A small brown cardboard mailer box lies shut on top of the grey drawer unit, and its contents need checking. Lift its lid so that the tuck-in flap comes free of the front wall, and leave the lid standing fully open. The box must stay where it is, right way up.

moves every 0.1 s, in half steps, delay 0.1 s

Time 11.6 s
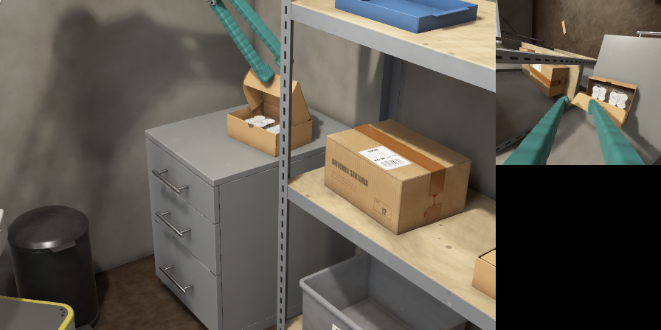C526 R522668747560577479447558561070e377534684

R554492539522488494500
R552498540522488494500
R551502539525488494500
R549506538526486492500
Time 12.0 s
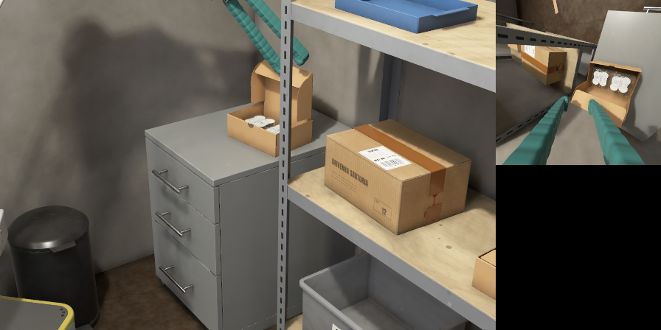C526 R532666755563577493444551565070e380534680

R546508533526486492500
R541510532526488492500
R533514526522492494500
R523514520518492496500
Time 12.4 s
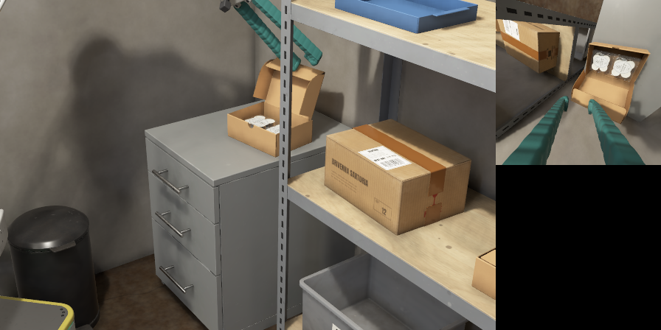C526 R542667763566574512441542569070e384533675

R513510510
hold
hold
hold
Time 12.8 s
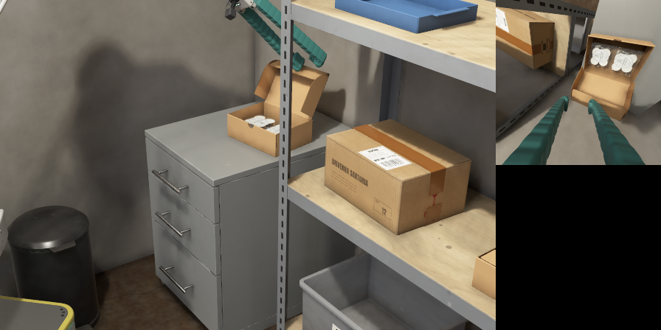C526 R545668765567571521439537570070e386533672

R495492496
R489478491500500500540
R479456481500500497540
R468444470500500497540
R450448457497500498540
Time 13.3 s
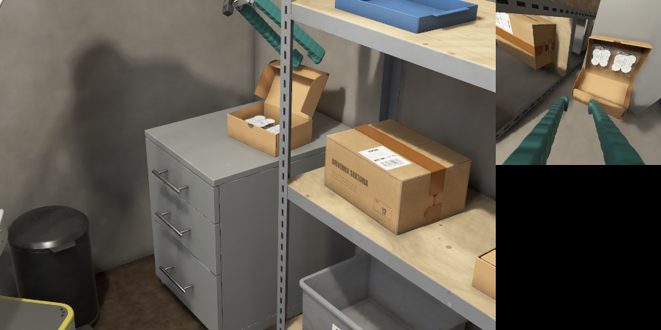C526 R543664763567571521439538570070e383530670

R437464444495500496540
R428474440495500494540
R426480436495500494540
R428484437494500495540
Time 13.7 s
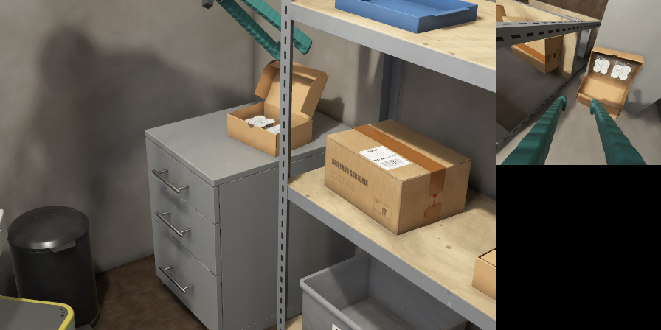C526 R531655753570568520440541569089e369520660

R435486440492500497532
R453490456494500498500
R472494471
R487500485
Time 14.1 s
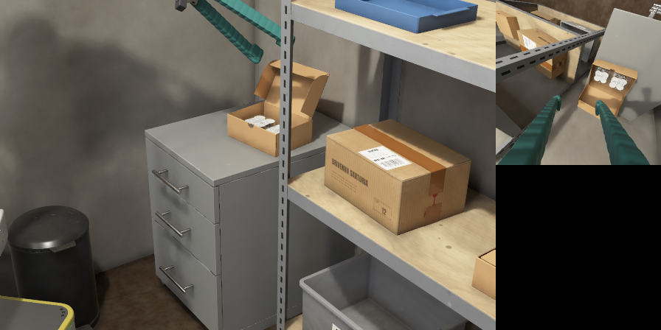C526 R517651741574565519442546567125e357512651

hold
R500502500
hold
hold
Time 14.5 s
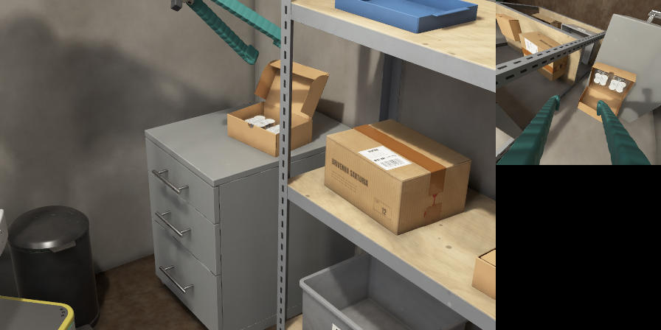C526 R515651739573566518442547567130e356512650

hold
hold
hold
hold
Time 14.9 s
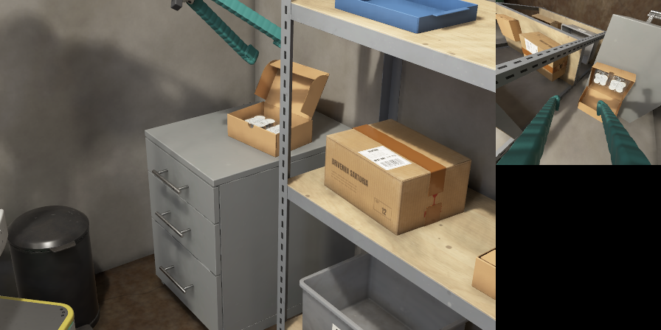C526 R515651739573566518442547567130e356512651

hold
hold
hold
hold
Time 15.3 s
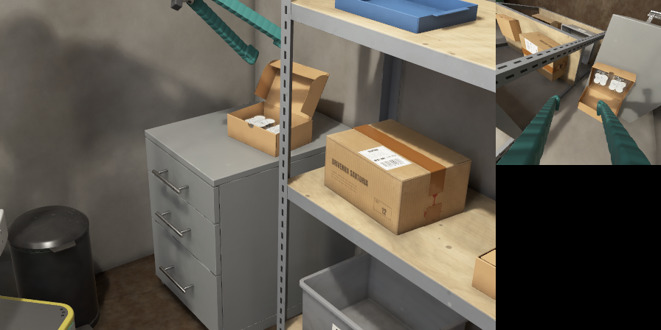C526 R515651739573566518442547567130e356512651

hold
hold
hold
hold
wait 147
done
